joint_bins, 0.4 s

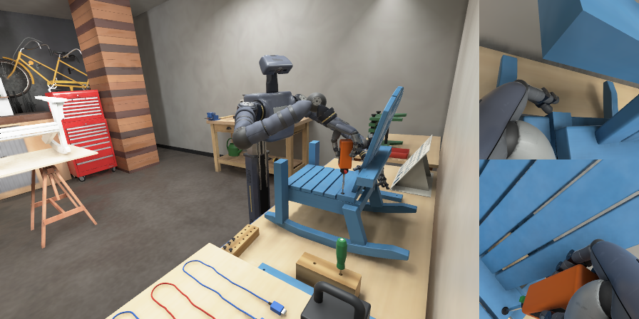R joints 72 46 -53 96 65 -78 10, 619 -217 392, 8 -8 -99, 86 50 3, 37, tips 15 20 125, 21 71 126, 5 74 125, -14 64 121, -27 68 109. L joints 46 42 -66 92 63 -26 88, 598 67 202, 4 -92 -40, -91 -19 36, 96, tips 18 22 119, 21 -104 125, 4 -97 126, -17 -140 103, -37 -120 88. Torso joints 721. Base. Camera 1036 -1052 664, -75 59 -30, 63 77 -7

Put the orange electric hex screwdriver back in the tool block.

131 131 126 116 160 135 79 55 127 130 127 128 127 127 128 128 128 128 130 128 128 128 128 128 128 128 128 128 128 128 255 128 128 128 128 128 128 128 128 128 128 128 128 128 128 128 128 128 128 128
